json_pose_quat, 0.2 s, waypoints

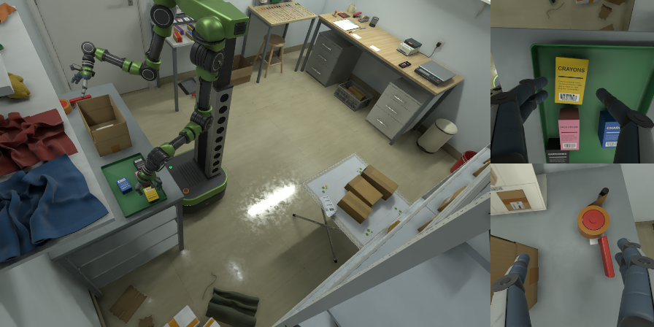R 571 -409 191, 57 0 -82, 0 -100 0, 126, tips 0 -75 145, 12 74 146, -12 74 147. L 487 370 59, 1 6 -100, 100 -7 0, 73, tips 0 46 146, 12 -45 147, -12 -45 147. Base. Camera 698 1181 1333, -47 -43 -77, -80 58 16
{"right": {"position": [0.571, -0.409, 0.191], "rotation": [0.000, 0.953, 0.001, 0.301], "gripper": 0.126, "thumb": [0.000, -0.075, 0.145], "index": [0.012, 0.074, 0.146], "middle": [-0.012, 0.074, 0.147]}, "left": {"position": [0.487, 0.370, 0.059], "rotation": [0.021, -0.731, -0.682, -0.024], "gripper": 0.073, "thumb": [0.000, 0.046, 0.146], "index": [0.012, -0.045, 0.147], "middle": [-0.012, -0.045, 0.147]}, "base": [0.000, 0.000, 0.000]}

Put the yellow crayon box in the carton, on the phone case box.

{"right": {"thumb": [0.000, -0.076, 0.145], "index": [0.012, 0.073, 0.147], "middle": [-0.012, 0.073, 0.147]}, "left": {"position": [0.487, 0.370, 0.057], "rotation": [0.022, -0.731, -0.681, -0.025], "gripper": 0.074}}
